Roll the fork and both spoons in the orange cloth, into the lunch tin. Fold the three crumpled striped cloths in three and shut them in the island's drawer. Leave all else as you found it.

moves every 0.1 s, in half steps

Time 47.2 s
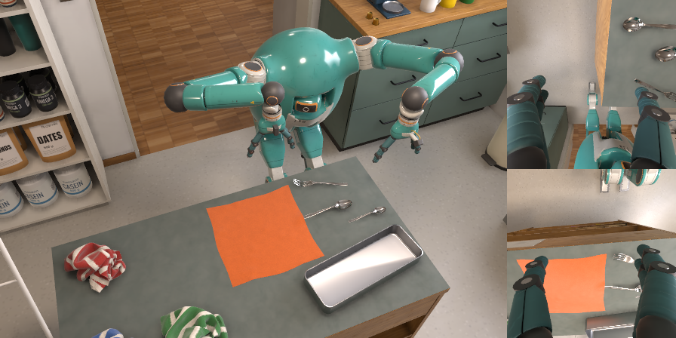C550 R508776507500600499594500533126t500425646i512574647m488574647e435731518 L612776501500600499406500466126t500575645i512426647m488426647e656730560

hold
B500499500
B501496500
B501493500
B502489500
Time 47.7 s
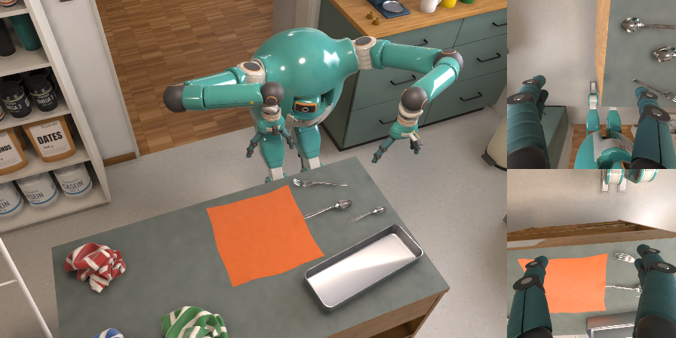C550 R507776506500600499594500533126t500425646i512574647m488574647e434731517 L611776500500600499406500466126t500575645i512426647m488426647e655730559

B503485500
B503481499
B504478499
B504476500
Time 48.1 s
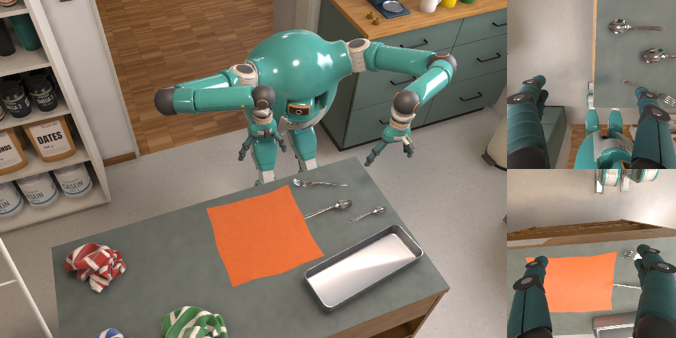C550 R500776502500600499594500533126t500425646i512574647m488574647e427731514 L603776496500600499406500467126t500575645i512426647m488426647e648730555

B505473500
B505470499
B505468499
B506466500
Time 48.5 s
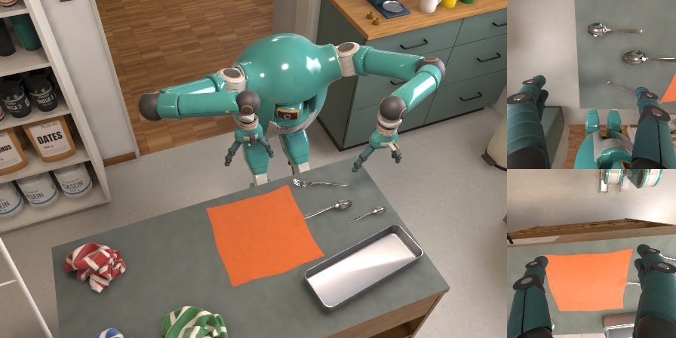C550 R488776496500600499594500533126t500425646i512574647m488574647e415731508 L592776490500600499406500467126t500575645i512426647m488426647e636730549

B506464500
B507463499
B507463499
B507462499
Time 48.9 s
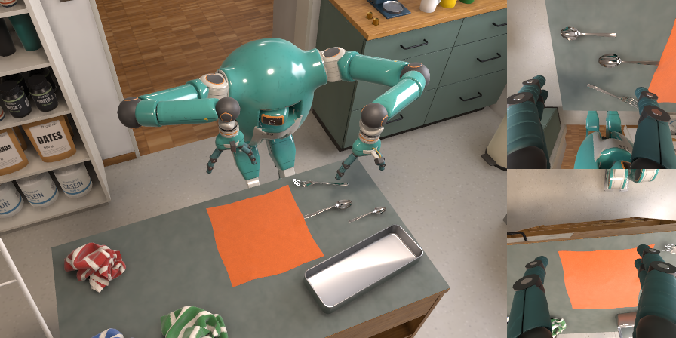C550 R474776488500600499594500533126t500425646i512574647m488574647e401731500 L577776481500600499406500467126t500575645i512426647m488426647e622730540

B506462500
B506462500
B506462499
B507463499
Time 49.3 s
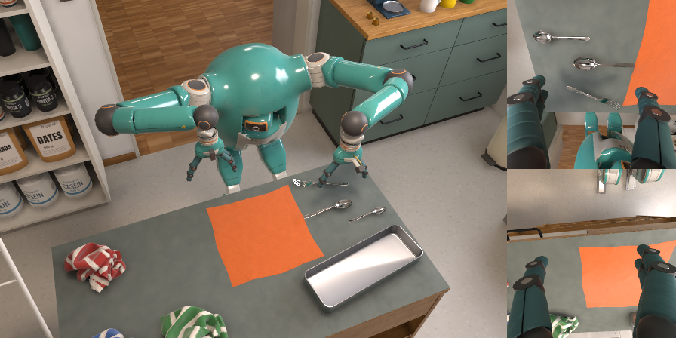C550 R459776480500600499594500533126t500425646i512574647m488574647e386731492 L562775473500600499406500467126t500575645i512426647m488426647e607730532

B507465499
B506467500
B505468500
B505470499
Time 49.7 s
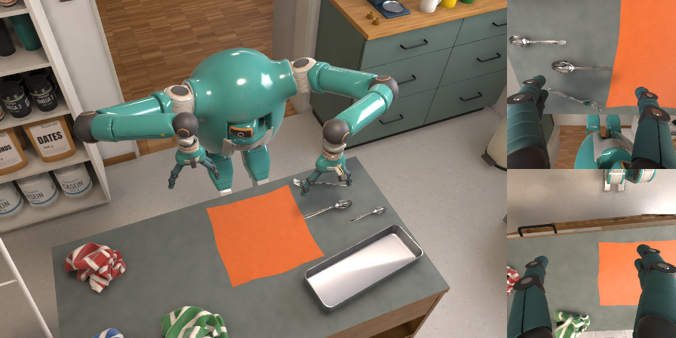C550 R445776472500600499594500533126t500425646i512574647m488574647e372731484 L549776466500600500406500467126t500575645i512426647m488426647e594730524

B505473499
B504476500
B503478500
B503482499
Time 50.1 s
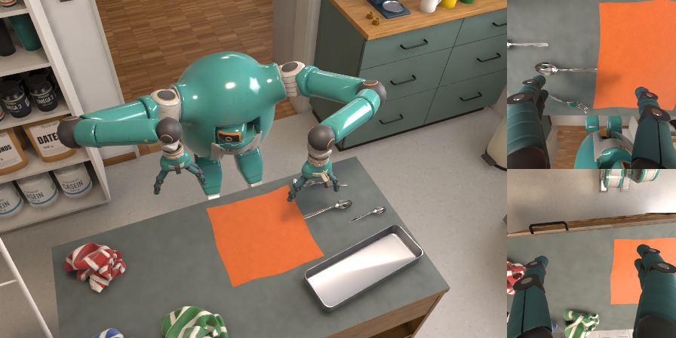C550 R434776467500600499595500533126t500425646i512574647m488574647e361731479 L538776460500600500405500467126t500575645i512426647m488426647e582730518

B503486499
B502489500
B501492500
hold
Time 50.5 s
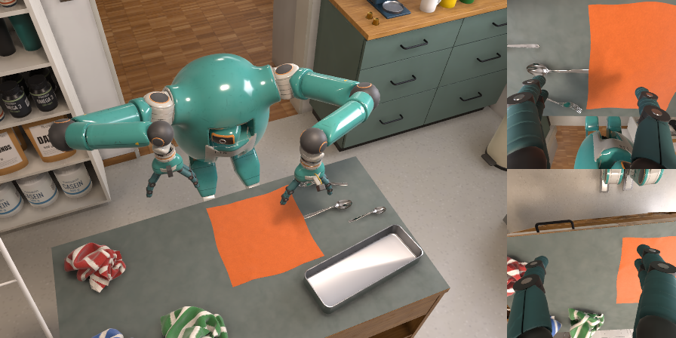C550 R431776465500600499595500532126t500425646i512574647m488574647e358731477 L534776457500600500405500467126t500575645i512426647m488426647e579730516

hold
hold
hold
hold
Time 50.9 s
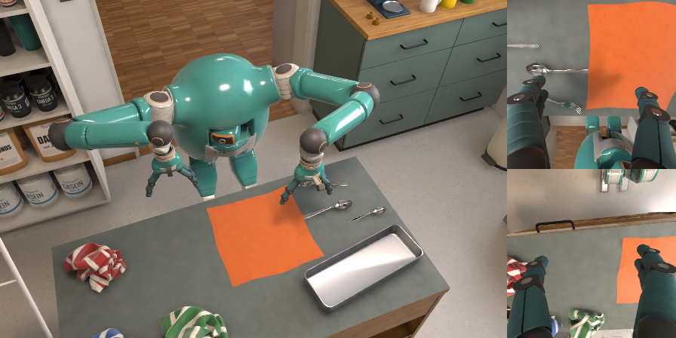C550 R431776465500600499595500532126t500425646i512574647m488574647e358731477 L534776458500600499405500467126t500575645i512426647m488426647e579730516

hold
hold
hold
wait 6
L502500500500498500500t500499500i500501500m500501500
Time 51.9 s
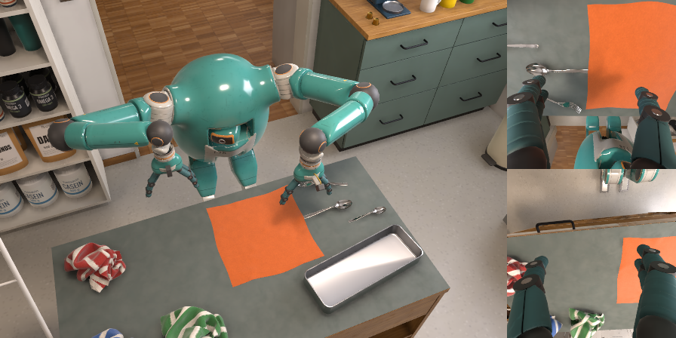C550 R430776465500600499595500532126t500425646i512574647m488574647e358731477 L534776458500600499405500467126t500575645i512426647m488426647e579730516

L507506503500486500500t500491500i500509500m500509500
L514510508500474500500t500488500i500512500m500512500
L518512509500468500500t500489500i500511500m500511500
L518514507500468500500t500492500i500511500m500511500
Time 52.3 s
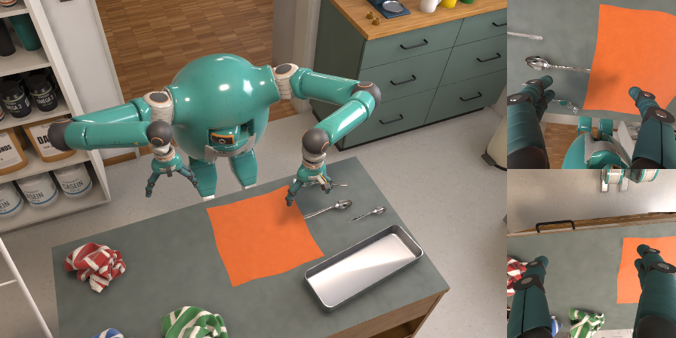C550 R430776465500600499595500532126t500425646i512574647m488574647e358731477 L536777459500600499412500452109t500564646i512438647m488438647e581730518

L518514507500468500500t500493500i500511500m500511500
L516512507500468500500t500494500i500511500m500511500
L516512507500468500500t500494500i500511500m500511500
L518512509500468500500t500494500i500511497m500511497
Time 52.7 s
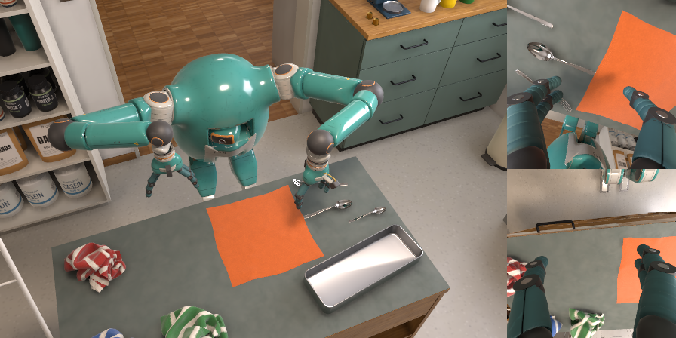C550 R430776465500600499595500532126t500425646i512574647m488574647e358731477 L540780460500600499426499432089t500556646i512450647m488450647e584731521

L518512509500468500500t500493500i500511493m500511493
L518514507500468500500t500492500i500512487m500512487
L518514507502468500500t500491497i500512486m500512486
L516512507502468500500t500491494i500511491m500511491
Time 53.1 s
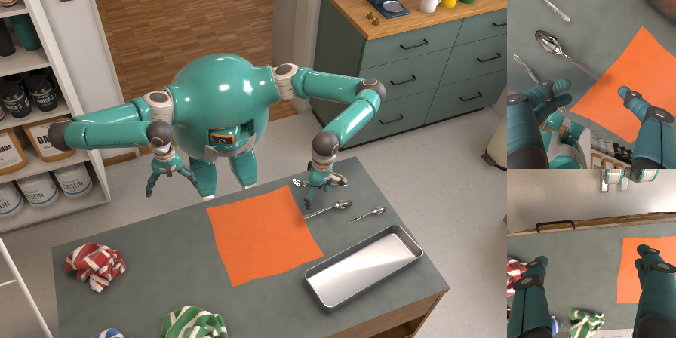C550 R430776465500600499595500532126t500425646i512574647m488574647e358731477 L544783462500600500445500416063t500547646i512466635m488466635e586732524

L516512507500468500500t500491491i500510496m500510496
L518512507500468500500t500490488i500507499m500507499e509494517
L518512509500468500500t500489489e509498515
L516512507500468500500t500491492e509498515
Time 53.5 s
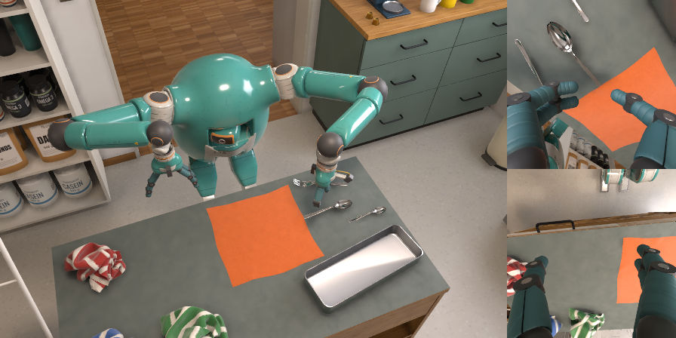C550 R430776465500600499595500532126t500425646i512574647m488574647e358731477 L548786464500600500467500406041t500534633i512476631m488476631e588732527

L518514507500468500500t500493497e508504511
L518510507500468500500t500494500e509502513
L518514509500468500500t500505503i500502499m500502499
L516512507500468500500t500497500i500501500m500501500
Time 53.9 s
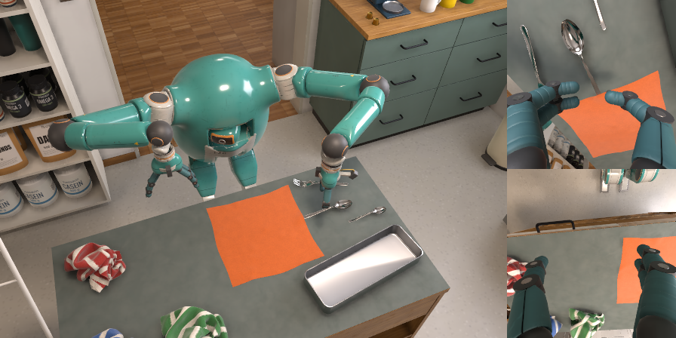C550 R430776465500600499595500532126t500425646i512574647m488574647e358731477 L551788465500600500491500400033t500527630i512477631m488477631e590732530

L516514509502468500500
L518512507500468500500
L518512507500468500500
L516512509500468500500
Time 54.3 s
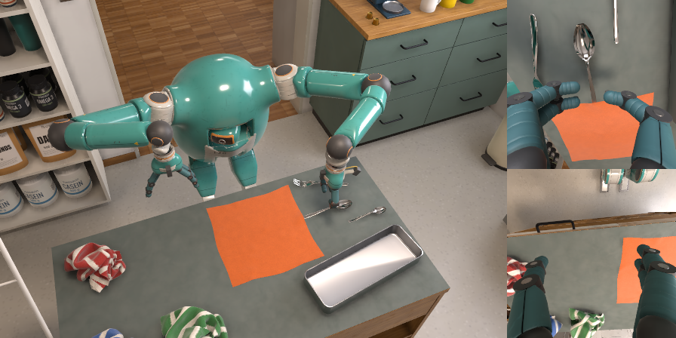C550 R430776465500600499595500532126t500425646i512574647m488574647e358731477 L555791467500600500516500401030t500525630i512477631m488477631e592733532

L518514509500468500500
L518512507500470500500
L509508504500482500500
L502502502
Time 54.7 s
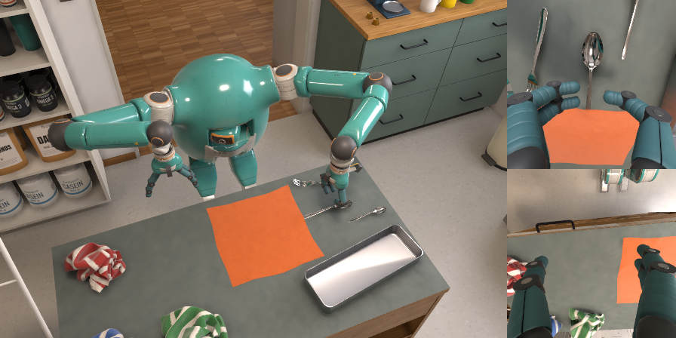C550 R430776465500600499595500532126t500425646i512574647m488574647e358731477 L558794468500600500535500406030t500524630i512477631m488477631e593734535

hold
hold
L494528499
L488554500
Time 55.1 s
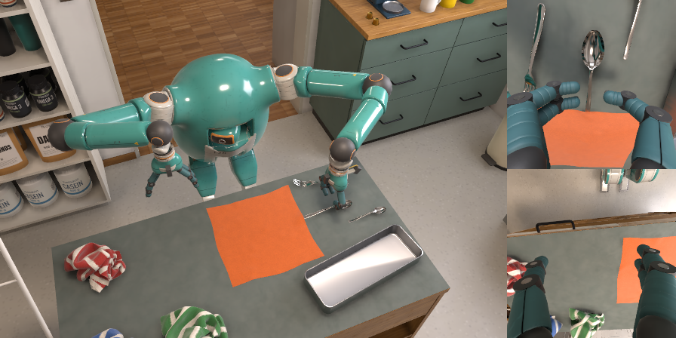C550 R430776465500600499595500532126t500425646i512574647m488574647e358731477 L557798468500600500535500406030t500524630i512477631m488477631e593735534

L488560502502502500500
L492548500e498512490
L494540499500502500500
L496534501
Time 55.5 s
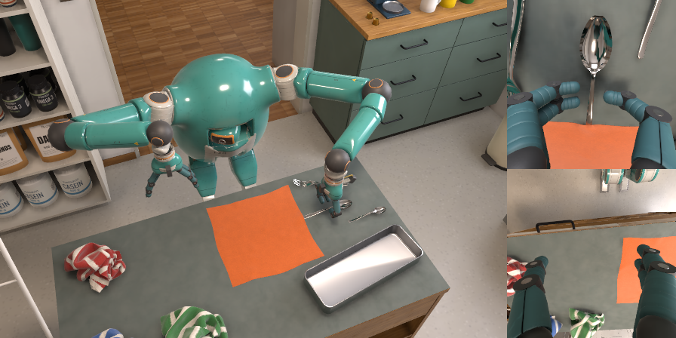C550 R430776465500600499595500532126t500425646i512574647m488574647e358731477 L556809468500600500534500406030t500524630i512477631m488477631e593739532

L498528500
L498522500
hold
hold
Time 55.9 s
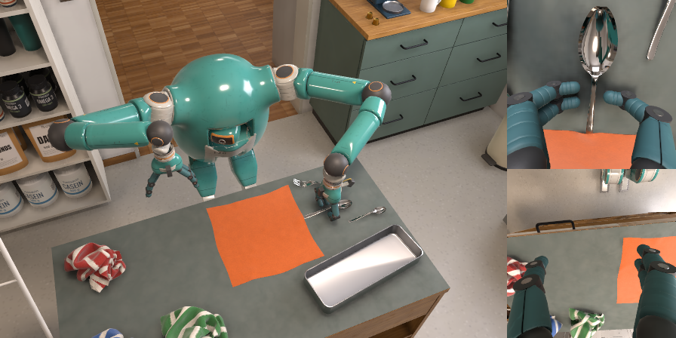C550 R430776465500600499595500532126t500425646i512574647m488574647e358731477 L555812468500600500534500406030t500524630i512477631m488477631e593740531

L500500500
hold
Lt500497500i500505500m500505500
Lt500496500
Lt500496500i500505500m500505500
Lt500496500i500505500m500505500
